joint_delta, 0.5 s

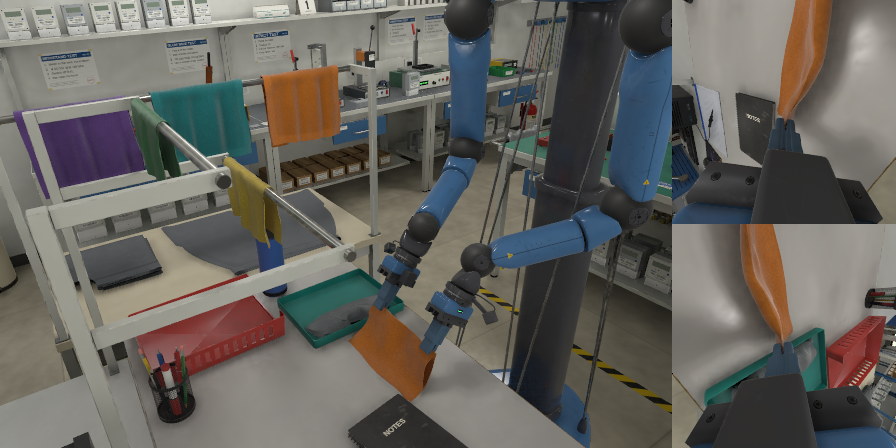R joints -24 -15 92 -22 -46 -52, 430 -125 94, 59 -3 -81, 81 -5 59, 3. L joints -32 -10 87 -24 -46 -49, 444 61 92, 59 -3 -80, -80 4 -59, 2. Torso joints 841. Base. Camera 1057 674 834, -48 -76 -45, -83 56 -5

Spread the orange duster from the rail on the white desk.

R463478468442542586497 L468478470446540581498
